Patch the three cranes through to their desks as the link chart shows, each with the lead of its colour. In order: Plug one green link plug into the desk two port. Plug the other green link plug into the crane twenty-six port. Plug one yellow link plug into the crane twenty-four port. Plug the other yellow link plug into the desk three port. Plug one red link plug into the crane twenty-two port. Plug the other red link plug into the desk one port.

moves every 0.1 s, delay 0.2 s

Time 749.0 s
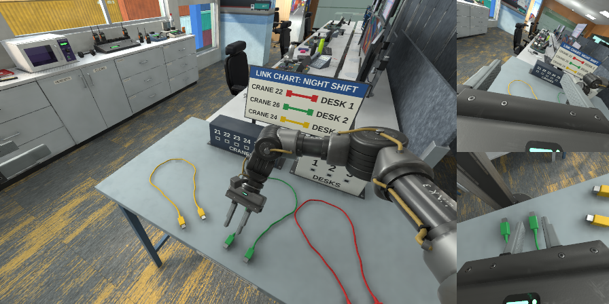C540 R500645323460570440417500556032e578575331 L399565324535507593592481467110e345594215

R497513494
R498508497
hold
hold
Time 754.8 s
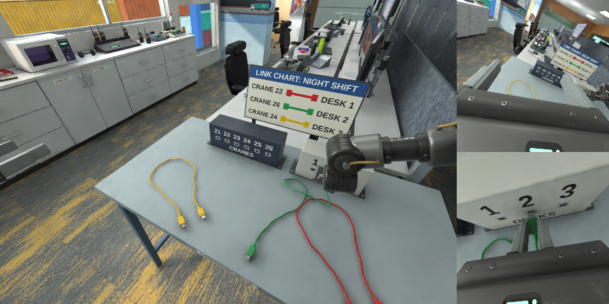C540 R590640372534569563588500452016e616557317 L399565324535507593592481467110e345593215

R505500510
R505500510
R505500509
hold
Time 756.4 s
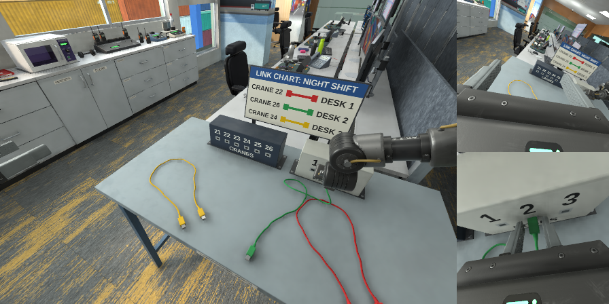C540 R592640375534569563588500452032e617557317 L399565324535507593592481467110e345594215

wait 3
R501499499
hold
R500500500
hold
R500499500
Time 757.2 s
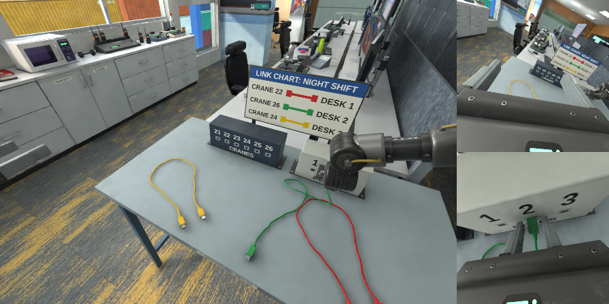C540 R592640374534569563588500452032e617557316 L399565324535507593592481467110e345594215

R498495496
R495488492500499500500
R490478485500497501500e497480501
R485471479499494501500e496473500
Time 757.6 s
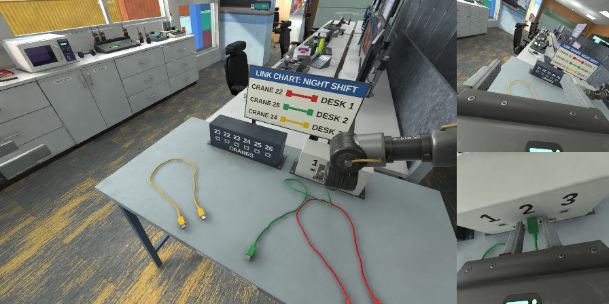C540 R592639374535569563588500452032e617556316 L399565324535507593592481467110e345594215

R478476478498485501500e511483490
R474486481496477501500e527495478
R474494484495472501500
R475497486495471501500
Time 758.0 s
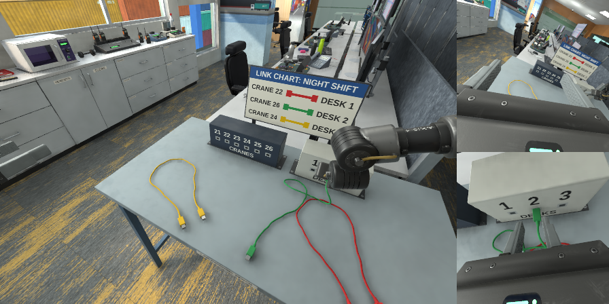C540 R585629366526570566593501463032e619548315 L399566324535507593592481467110e346594215

R474497486496470501500
R473496485496470500500
R472496484496470500500
R473497485496470500500
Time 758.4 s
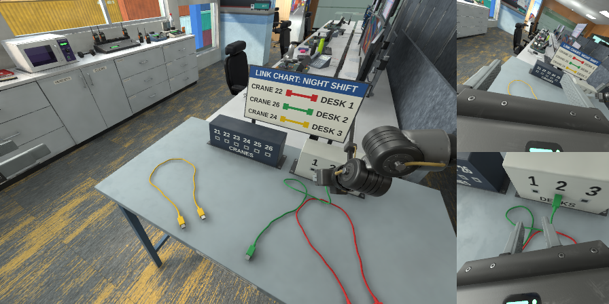C540 R574627360498575566600500503032e632551303 L399565324535507593592481467110e345593215

R474498484496470499500e510502487
R475498484497470499500e506499492
R474498483498470499500
R474499483498470500500
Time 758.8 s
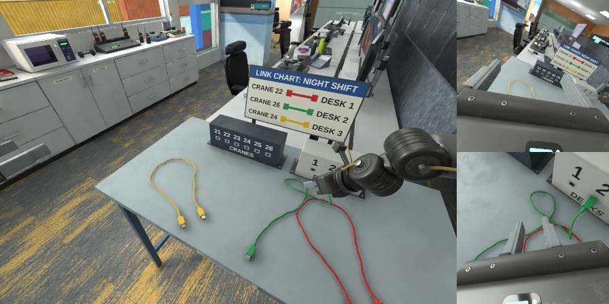C540 R563626353473579555590500544032e639553296 L399565324535507593592481467110e345593216

R476500483499470500500
R476501483500470500500
R476502482500470501500
R476503483500471503500
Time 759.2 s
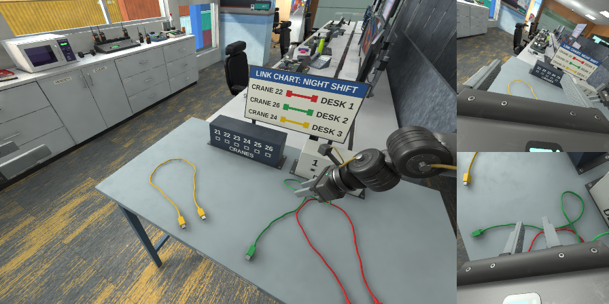C540 R552626346454581537562500578032e639554295 L399566324535507593592481467110e345594215

R476504482501471504500e493503510
R477505482501471505500e489502513
R478507482501472506500e489505514
R478508482500472508500e486508516
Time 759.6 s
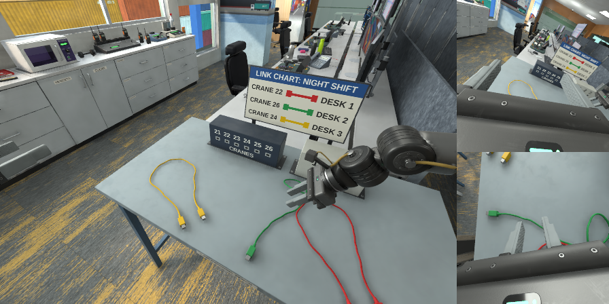C540 R542627338440579514523500597032e636555299 L399566324535507593592481467110e345594215

R478509482499472508500e481507520
R479509482499472507500
R480510481498472505500
R480511481498471503500
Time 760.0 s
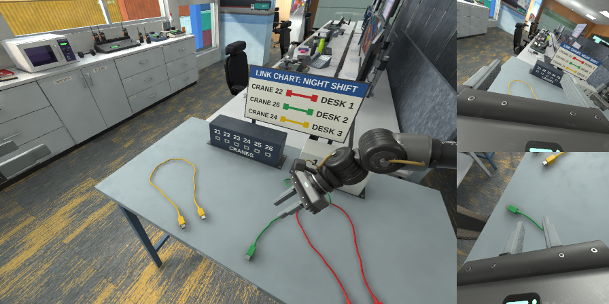C540 R532630330432572487481500598032e630558306 L399565324535507593592481467110e345593216

R481512482499471502500
R481513482500472501500
R483513482500473500500
R485512485500475500500
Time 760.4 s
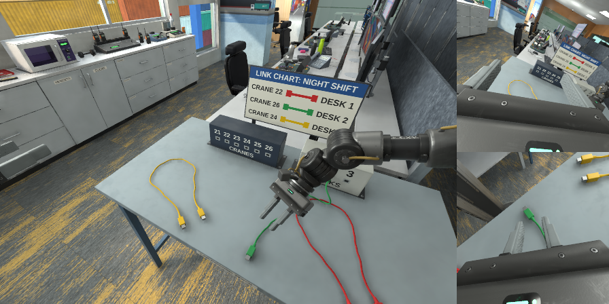C540 R524635322440568457442500581032e615559318 L399565324535507593592481467110e345593215

R489509489500481500500
R494505493500488500500
R498502497
R500501499
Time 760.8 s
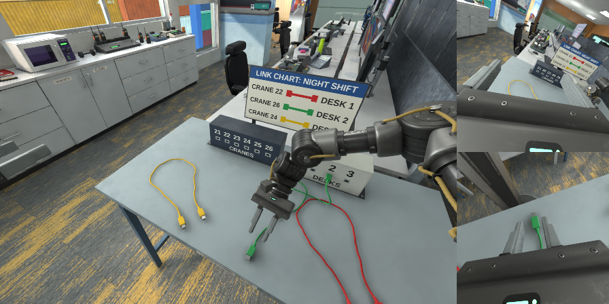C540 R518640315458567439417500556032e596558328 L399566324535507593592481467110e346593215

hold
hold
hold
hold
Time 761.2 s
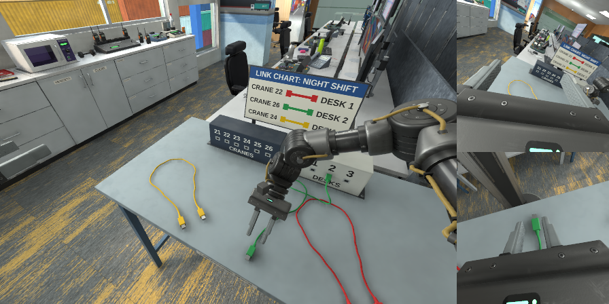C540 R517640315461567437415499552032e593558329 L399565324535507593592481467110e345594215

R500504499
R499509498501500499500
R497517496
R495521495501500499500
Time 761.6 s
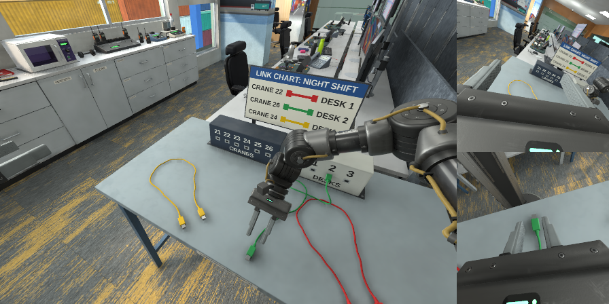C540 R517641315461567437415499552032e593559329 L399565324535507593592481467110e345594215

R495522494501500499500
R496518494
R497513495
R498508497
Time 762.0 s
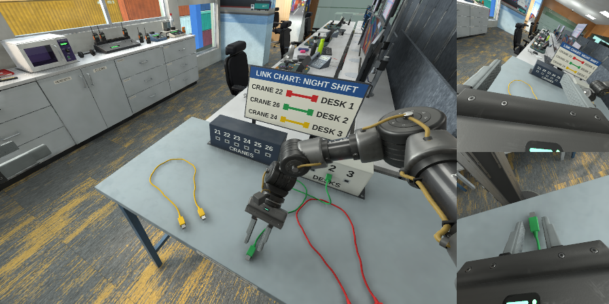C540 R515649312462569438415500552032e590564330 L399565324535507593592481467110e345594215

hold
hold
R501500500500500500467
hold
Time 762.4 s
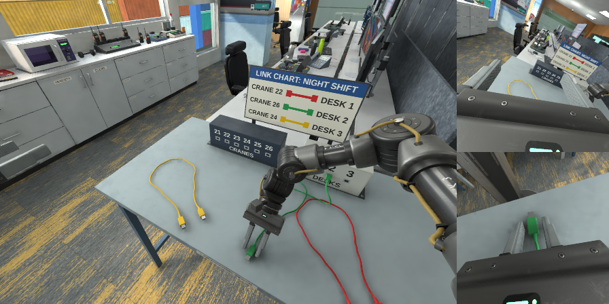C540 R514653311462569438415500552032e589567330 L399565324535507593592481467110e345594215

hold
hold
hold
hold
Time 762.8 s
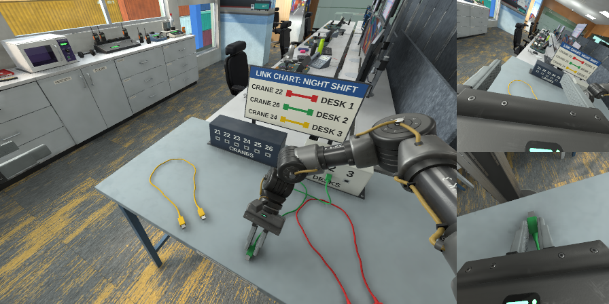C540 R514653311462569438415500552017e589567330 L399565324535507593592481467110e345594215

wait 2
R500493499
R500485501500502500500
R499476507500508500500
R499473514500515500500
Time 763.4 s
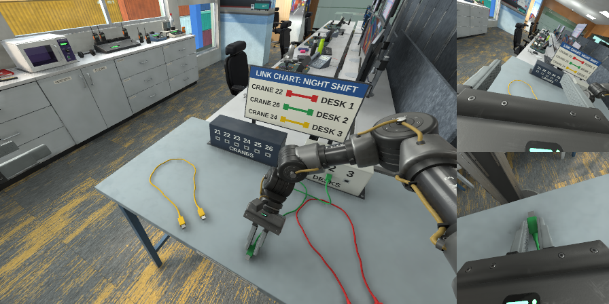C540 R514651311462569438415500552017e589566330 L399565324535507593592481467110e345594215

R500481521500523500500
R501493526500528500500e535504484
R501498529500530501500
R501498530500530501500
